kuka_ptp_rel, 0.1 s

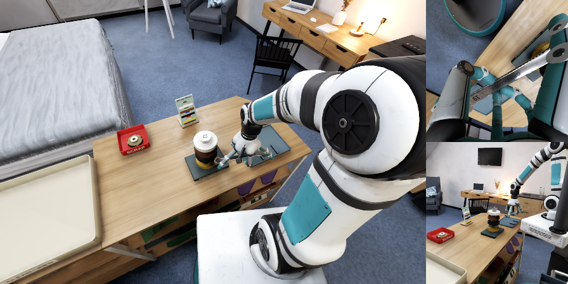R joints -2 2 138 1 40 -5, 402 16 167, 0 1 -100, 99 12 0, 14, tips 0 -19 132, 109 -36 131, 8 11 130, -7 11 131, -110 -36 130. Torso joints 724. Base. Head -5 54. Camera 14 180 821, 59 -6 -81, -9 -100 0

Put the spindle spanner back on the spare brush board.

PTP_REL {A1 3.14, A2 3.08, A3 -1.43, A4 -0.09, A5 -1.46, A6 -4.35}
GRIP(0.1)
